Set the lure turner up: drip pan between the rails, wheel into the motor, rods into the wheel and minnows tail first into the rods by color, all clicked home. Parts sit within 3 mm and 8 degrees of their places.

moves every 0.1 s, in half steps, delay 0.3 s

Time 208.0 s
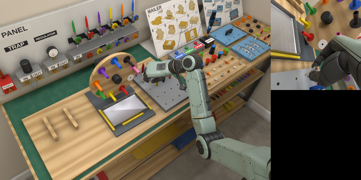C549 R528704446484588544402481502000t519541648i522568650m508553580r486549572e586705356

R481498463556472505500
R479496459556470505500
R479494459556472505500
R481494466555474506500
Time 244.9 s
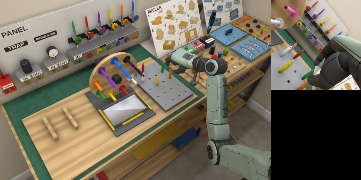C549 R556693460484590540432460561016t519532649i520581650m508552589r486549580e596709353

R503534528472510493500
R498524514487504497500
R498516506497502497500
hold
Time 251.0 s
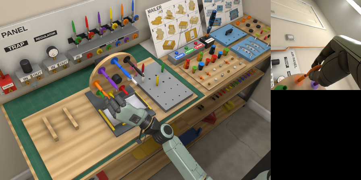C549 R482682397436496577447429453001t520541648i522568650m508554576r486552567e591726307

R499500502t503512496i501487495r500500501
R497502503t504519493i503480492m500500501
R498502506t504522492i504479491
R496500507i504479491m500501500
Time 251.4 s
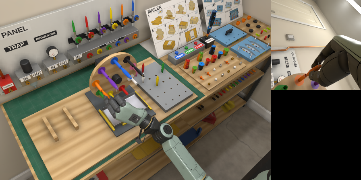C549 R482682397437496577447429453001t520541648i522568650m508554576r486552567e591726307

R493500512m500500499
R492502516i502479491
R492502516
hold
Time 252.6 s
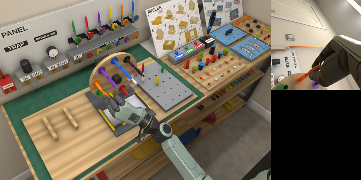C549 R481682398436496577447429453000t520542648i522567650m508554576r486552567e590726308

R496500507
R496500507
hold
R498500506
hold
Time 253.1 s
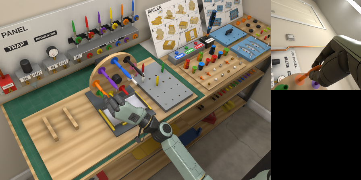C549 R481682398436496577447429453000t520542648i522567650m508554576r486552567e590726308

Rt503524491i505474489
R504502498t503527490i506472487
R509502492
R506502492t503527489
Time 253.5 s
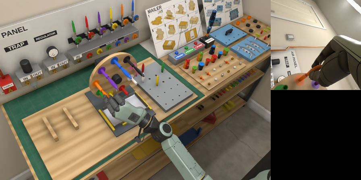C549 R481682398436496577447429453000t520542648i522567650m508554576r486552567e590726308

R501500498
R489502517t502521493i504478491
R478502529t501513496i503485495m500501499r500501499
R489500517t501512496i502487495r500501500
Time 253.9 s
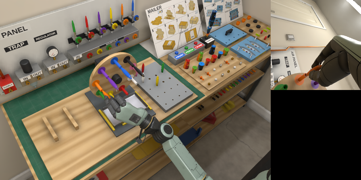C549 R482682397436496577447429453000t519542648i522567650m508554576r486552567e591726307

R498502506t502514496i503483494
R497500503t502518494i503480492m500499501r500500501
R499498502t503521493i504478491
Rt503523492i505475490
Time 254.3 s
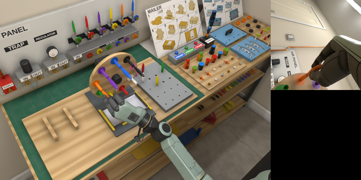C549 R480682399436496577447429452000t519542648i522567650m508555575r486552566e589726309

Rt503526490i505473488
Rt503528489i505472487
hold
Rt503526490i505474488
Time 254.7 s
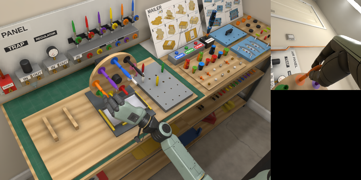C549 R480682398436496577447429453000t519542648i522567650m508554576r486552567e589726309

R503500500t502523492i503476490
R505500497t502521493i503478491
Rt503520493i504479491
Rt503519494i504479492
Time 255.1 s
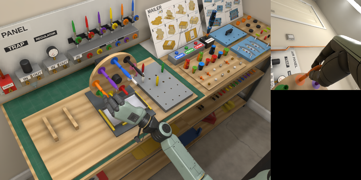C549 R480682398436496577447429453000t519542648i522567650m508554576r486552567e589726309

Rt502518494i503480492
Ri503481492
Rt502514496i503485495
Rt501505499i501495499
Rt500499500i499500500
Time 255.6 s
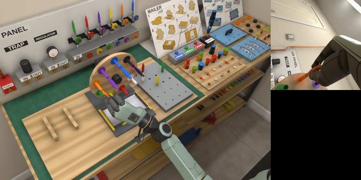C549 R481682398436496577447429453000t519542648i522567650m508554576r486552567e590726308

R508500494i500500499
R516498484i500500499
R537492471497500500500t500499500i500500499
R561484465t500497500i500502500
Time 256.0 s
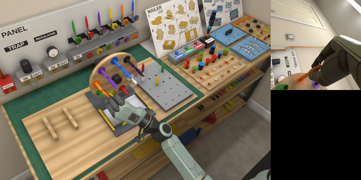C549 R481682398436496577447429453002t519540649i522569651m508554576r486552567e590726308

R580470479496502499500t500494500i499508500m500499503r500498503
R592460499494502498500t500491500i498511500m500500505r500499506
R596452525491502495500m500497507r500499506
R593450544490502494500t500497500m500499508r500499506
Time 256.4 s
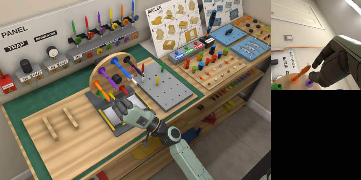C549 R491680392437498577447429454005t519538649i522571650m508554576r486552567e595727302

R590452564485504493500i500501500m500501505r500498505
R583454582481504492500m500502504r500498505
R569466599475506487500m500500503
R553480612469508484500m500500502
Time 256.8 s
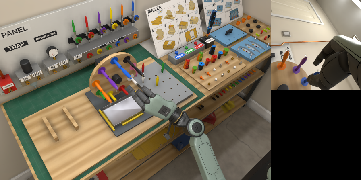C549 R512670399438506578443428460016t519531649i520581650m508551585r486550575e599727300

R533496616463508482500m500500502
R513512612457510477500
R497524607452510476500
R485534602451510475500
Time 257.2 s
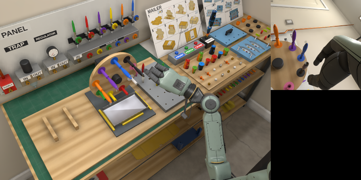C549 R525665421442528577435428477016t519531649i520581650m508552588r486548579e595724320

R476542597449512473500
R471544585449512473500
R468546575452510476500
R469544565458508478500
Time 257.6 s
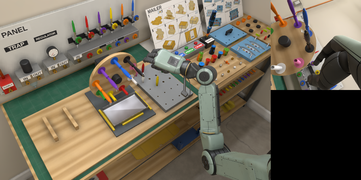C549 R525672444456563563422438507016t519531649i520581650m508552589r486548579e591713345

R471542557463506479500
R473542551466506482500
R476542545470506483500
R478540536475506487500
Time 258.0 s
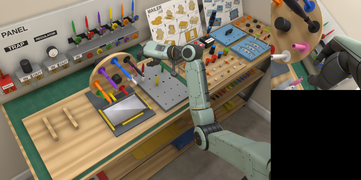C549 R520684459473588539414460531016t519531649i520581650m508552589r486548579e583698364

R477538533476504488500
R479540532479502488500
R481542529482502490500
R484546523484504492500
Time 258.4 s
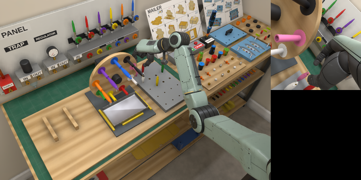C549 R516693468485597518412478543016t519531649i520581650m508552589r486548579e577683375

R487538515490502494500
R492526506495500496500
R494514501
hold
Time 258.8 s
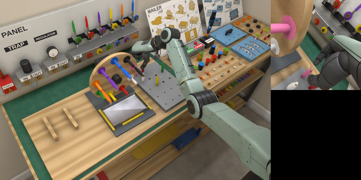C549 R513702474493600504412492547016t519531649i520581650m508552589r486548579e573670382

hold
hold
R497520500t500502500i500496500
R495540503t500505500i500494500
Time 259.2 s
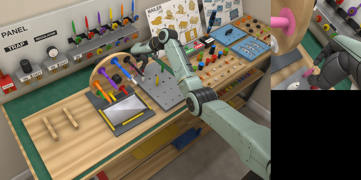C549 R512705474494600503412493547016t519531649i520581650m508552589r486548579e572667383

R496542502i500493500
R499532502t500504500i501493500
R501518498t500504500i501493500
Rt500504500i501493500
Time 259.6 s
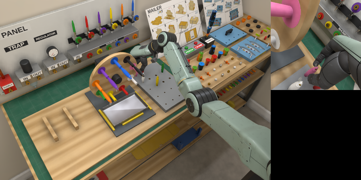C549 R511710474494600503412493547011t519534649i521577651m508553589r486548579e571667383

Rt500504500i501493500
R500500500t500504500i501493500
Rt500503499i500495498
Rt501507498i501492497m500500497r500500498
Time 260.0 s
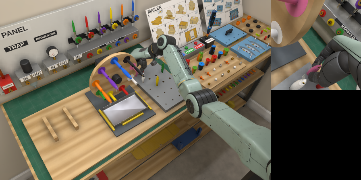C549 R511714474494600503412493547003t520539649i522569651m508553589r486548579e572668382

R501492498t501511497i502490496m500499496r500500496
R501480498503500500500m500500496
R505464494510498503500t502512497i502489497m500500496r500500497
R509454486515496507500m500500496r500500497
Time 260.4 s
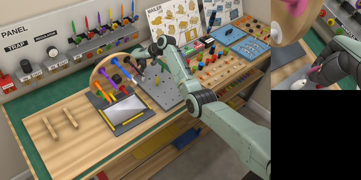C549 R511714474494600503412493547001t519539649i522566651m508553588r486548578e572668382

R514454480519496511500i501489496m500500496r500500497
R518462479524496512500m500500496r500501497
R521470475525496513500m500500496r500501497
R520470473530496514500
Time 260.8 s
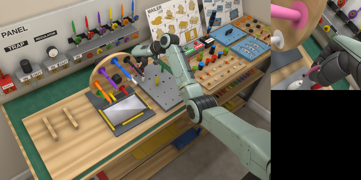C549 R513705473490599512412486544000t519540649i522566651m508552582r486548574e573674380

R523474467536494517500m500501497r500501497
R525476464539492519500
R527478458543492520500
R530480452548490524500m500501499r500502499
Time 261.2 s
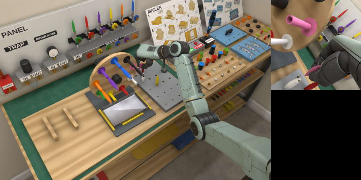C549 R516698468479592532413468537000t519540649i522566651m508552578r486550570e578689371

R529486446549490525500
R526490438550492524500
R521494431550492524500
R514494421546492523500
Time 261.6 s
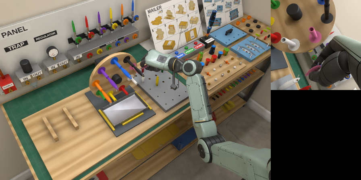C549 R522692459462572559418444516001t519540649i522566651m508554576r486551568e587706355

R509496411542492522500
R504494407540492521500
R502490410539494519500
R499486421537494518500
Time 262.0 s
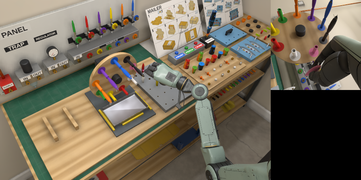C549 R525689443449540576429430488001t519540649i522566651m508554576r486552568e594719333

R495484441536494517500
R494484464531494516500
R492490485519496511500
R492494501510498506500
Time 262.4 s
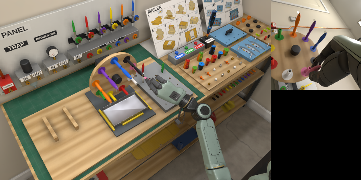C549 R525685425442509581440428465001t519540649i522566651m508554576r486552568e597725314

hold
hold
Rt504511497
hold
